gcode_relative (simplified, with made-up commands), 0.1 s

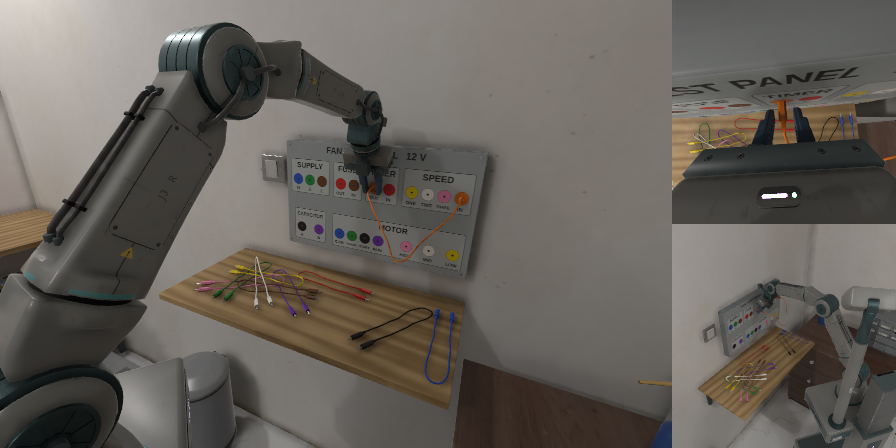R 653 358 303, 38 30 -87, 60 -80 -1, 26. Base. Camera 212 -313 487, 42 84 -34, 90 -44 2

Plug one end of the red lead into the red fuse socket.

G91 G1 X-5.0 Y-3.5 Z2.8
